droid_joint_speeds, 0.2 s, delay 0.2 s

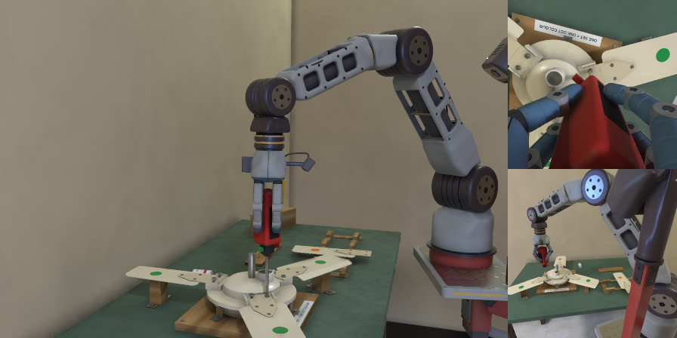R joints -39 33 80 1 66 -55, 788 399 1025, 2 3 -100, -6 100 2, 17, tips 19 -15 144, 18 18 145, -18 18 145, -18 -17 145. Torso joints 365. Base. Camera 702 1385 1264, 11 -99 -13, -99 -11 0

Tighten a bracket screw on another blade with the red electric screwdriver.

[0.00, 0.00, -0.03, 0.00, 0.03, 0.00, 0.98, 0.000, 0.000, 0.000, 0.000, 0.000, 0.000, 0.000, 0.000, 0.000, 0.000, 0.000, 0.000, 0.000, 0.000, 0.000, 0.00]
